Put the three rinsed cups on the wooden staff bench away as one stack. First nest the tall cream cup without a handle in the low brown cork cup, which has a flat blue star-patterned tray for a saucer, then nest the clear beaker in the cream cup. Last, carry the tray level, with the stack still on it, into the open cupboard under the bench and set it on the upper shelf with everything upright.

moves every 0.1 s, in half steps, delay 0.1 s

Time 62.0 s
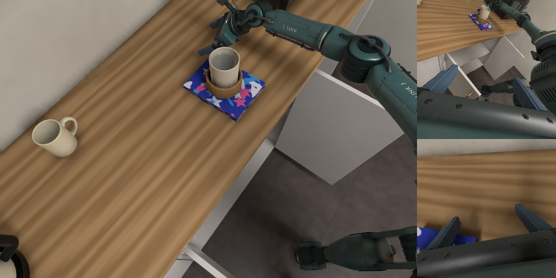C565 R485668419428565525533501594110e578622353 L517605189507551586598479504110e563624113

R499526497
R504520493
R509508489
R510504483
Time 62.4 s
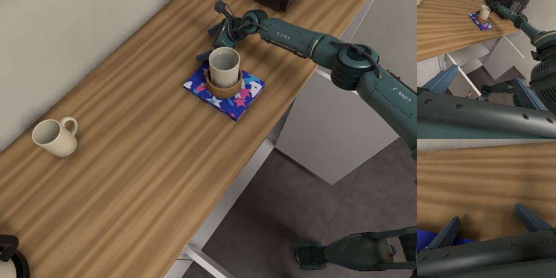C565 R484673418428565525533500594110e575625351 L517605189507551586598479504110e563624113

R514500478
R517500470
R521500462
R526500453
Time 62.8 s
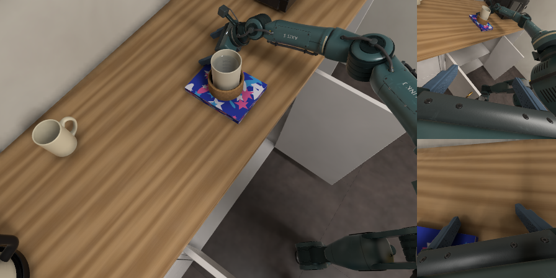C565 R486674414428564526534500594110e583620355 L517605189508551586598479504110e563624113

R529500448
R531500444
R529500443
R530500446500498500500
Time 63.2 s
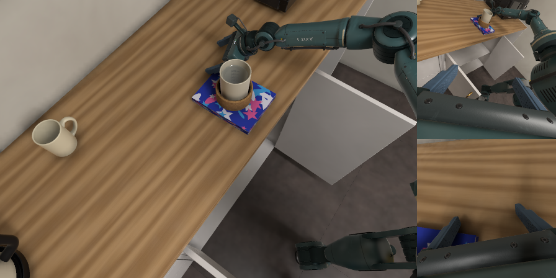C565 R492673404428564526534500594110e592608357 L517605189508551586598479504110e563624113

R524500454
R519500462
R516500468
R518500464498498499500e468434480
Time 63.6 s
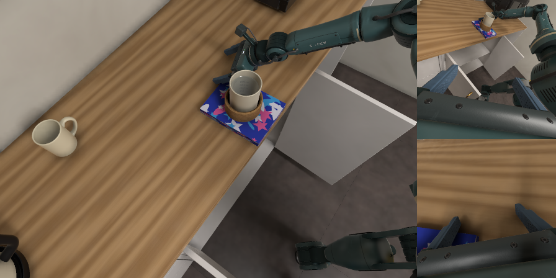C565 R498673395428564526534500594110e594596355 L517605189508551586598479504110e563624113

R522500457e458430472
R526500453
R527502456500500500500
R524500461
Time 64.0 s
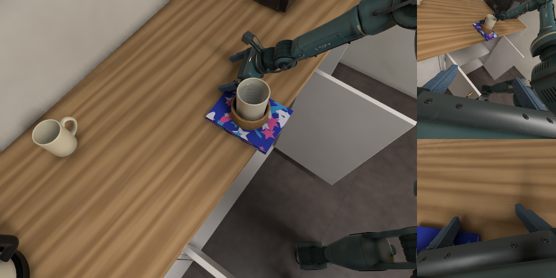C565 R502673387428565525534500594110e586582350 L517605189507551586598479504110e563624113

R518500471
R511500481
R505502491
hold
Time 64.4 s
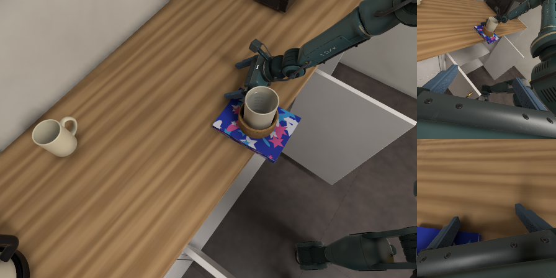C565 R506673380428564526534500594110e583576346 L517605189507551586598479504110e563624113

hold
R507476508499500502460
R517452514495502504460
R542448503489508512460
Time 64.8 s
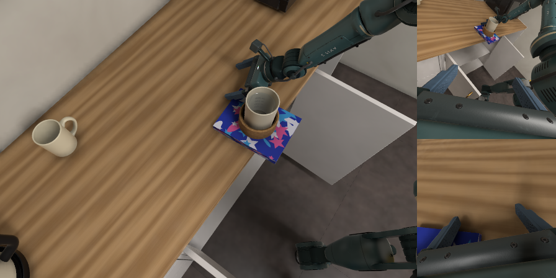C565 R507672380428564525534501594106e585575346 L517605189508551586598479504110e563624113

R567466482482514520460
R578478470477516524467e556472490
R580482467476516526500e553478491
R579486466474514527500e553484491
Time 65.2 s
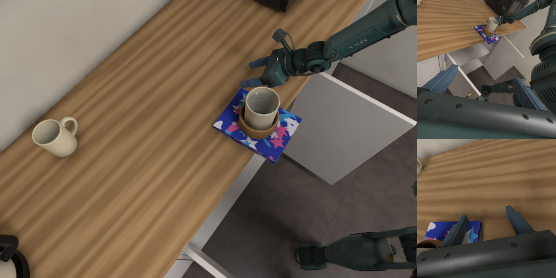C565 R519664378422558525540516590070e598569345 L517605189508551586598479504110e563624113

R580486464474514527500
R576486462473512524500
R571488459473510524500
R565492454470510525500
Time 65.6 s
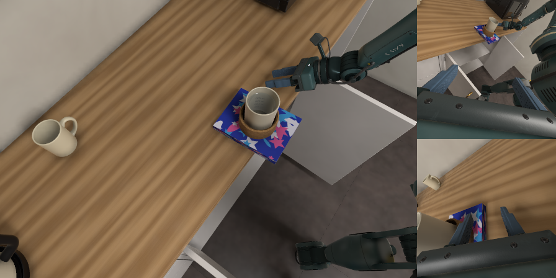C565 R535661371415548523544540581055e609566343 L517605189508551586598479504110e563624113

R560494446470508525500
R554496441471508523500
R549498436471506523500
R544500433468506524500
